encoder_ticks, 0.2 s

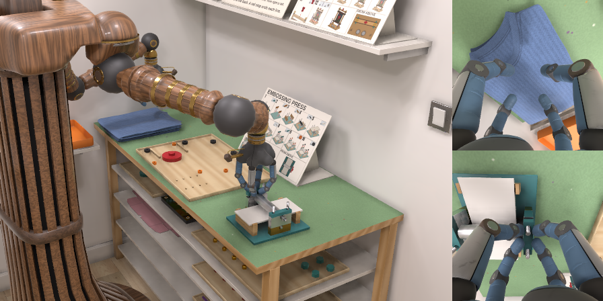R joints 82 88 -112 125 74 -73 10, 493 -427 104, 1 0 -100, 81 58 1, 23, tips 0 -21 177, 21 3 177, 2 22 177, -20 -1 176. L joints 62 48 -58 93 44 -116 98, 665 507 136, 0 0 -100, 0 -100 0, 70, tips 0 45 179, 45 0 179, 0 -45 179, -45 0 179. Torso joints 371. Base. Camera -706 -1750 1030, 58 71 -40, 78 -62 1
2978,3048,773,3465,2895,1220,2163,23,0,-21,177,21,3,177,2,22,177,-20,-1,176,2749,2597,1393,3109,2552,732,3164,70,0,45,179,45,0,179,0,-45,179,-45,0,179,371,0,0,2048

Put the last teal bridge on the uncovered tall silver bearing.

2979,3046,772,3462,2898,1221,2160,9,0,-20,177,21,2,177,1,21,177,-20,0,176,2749,2598,1393,3109,2553,731,3164,70,0,45,179,45,0,179,0,-45,179,-45,0,179,371,0,0,2048
